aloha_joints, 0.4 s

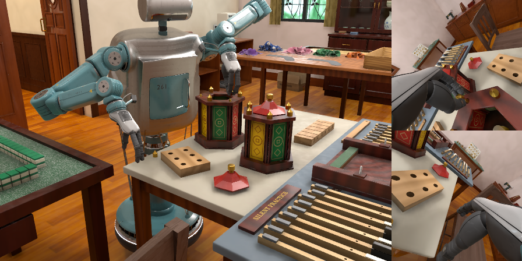R joints 21 64 -5 130 48 -80 38, 474 -346 69, 0 0 -100, 100 0 0, 96, tips 15 -12 123, 21 106 124, 4 106 125. L joints 144 24 -115 114 84 -58 79, 509 42 221, 0 0 -100, -97 25 0, 9, tips 15 -34 124, 24 -56 125, 7 -60 125. Torso joints 199. Base. Camera 1496 -814 544, -77 54 -34, 58 81 -1
[2.505, 0.417, -2.008, 1.997, 1.461, -1.019, 1.380, 0.10, 0.015, -0.034, 0.124, 0.024, -0.056, 0.125, 0.007, -0.060, 0.125, 0.359, 1.112, -0.089, 2.265, 0.843, -1.389, 0.659, 1.00, 0.015, -0.012, 0.123, 0.021, 0.106, 0.124, 0.004, 0.106, 0.125, 0.199, 0.000, 0.000, 0.000]

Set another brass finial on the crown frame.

[2.503, 0.398, -2.014, 1.995, 1.455, -1.031, 1.384, 0.00, 0.015, -0.041, 0.122, 0.023, -0.054, 0.124, 0.006, -0.054, 0.123, 0.358, 1.112, -0.088, 2.265, 0.843, -1.388, 0.659, 1.00, 0.015, -0.012, 0.123, 0.021, 0.106, 0.124, 0.004, 0.106, 0.125, 0.199, 0.000, 0.000, 0.000]
